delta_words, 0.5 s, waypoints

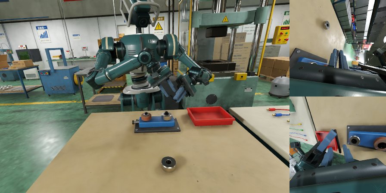R 111 226 663, 52 85 8, -84 53 -12, 32. L 139 247 623, -61 42 -67, -52 -85 -7, 8. Base. Camera 434, -2 34 94, 100 5 0

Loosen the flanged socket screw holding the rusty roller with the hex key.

R right 10 down 24 away 2 cw 1 L down 1 away 1 close 8 B500500500
